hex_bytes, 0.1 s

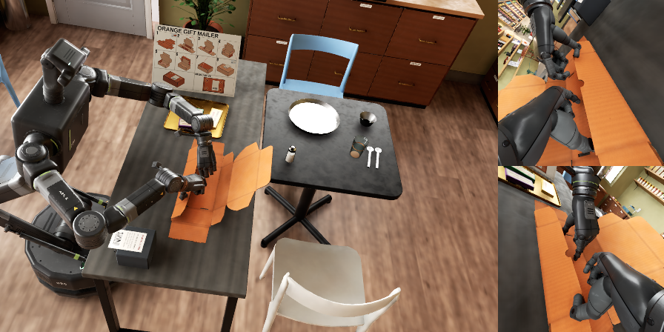R -53 1343 1040, 8 99 7, 72 -10 68, 28, tips 15 17 106, 16 78 107, 6 44 75, -10 41 66, -21 39 60. L -9 1369 1164, 19 98 1, -7 0 100, 58, tips 15 3 125, 15 -96 126, 6 -44 74, -10 -40 66, -22 -39 59. Base. Camera 1385, 10 74 67, 99 -13 0

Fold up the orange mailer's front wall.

7FF80680B800800800AF88008008008008008008008008008008008008008008008008008008008008009057EA8097FC800800800800800800800800800800800800800800800
